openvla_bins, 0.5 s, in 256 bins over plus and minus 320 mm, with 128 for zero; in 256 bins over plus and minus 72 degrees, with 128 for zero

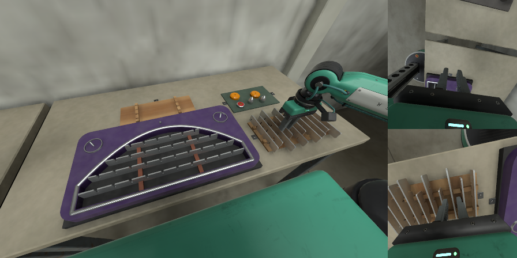R 358 -10 557, -1 64 77, -96 22 -19, 22. L -566 54 265, 0 64 77, -29 -74 61, 22. Base. Head -17 50. Camera 1345, 0 -64 -77

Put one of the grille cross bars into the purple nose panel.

129 137 135 128 128 127 50 128 128 128 128 128 128 50 128 128 128 128 128
